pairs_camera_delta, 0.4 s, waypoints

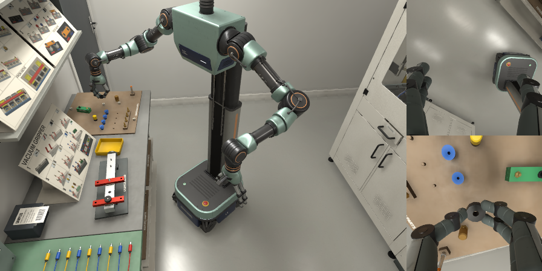R -631 -249 1670, -4 75 66, -99 -14 10, 18, tips 0 -17 144, 12 17 146, -12 18 146. L 109 230 1108, -1 75 67, -67 -49 55, 126, tips 0 75 145, 12 -74 147, -12 -74 147. Base. Camera 1046, 1 -75 -66

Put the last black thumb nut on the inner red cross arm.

R: position x=+1 y=-1 z=+0 rotation rx=+0.0 ry=+0.0 rz=+0.0 grip=-15 thumb thumb_x=+0 thumb_y=+21 thumb_z=-10 index index_x=+0 index_y=-17 index_z=-7 middle middle_x=+0 middle_y=-16 middle_z=-6 | L: position x=+1 y=+0 z=+0 rotation rx=+0.0 ry=+0.0 rz=+0.1 | base forward=+12 left=+75 turn_left=+12.8
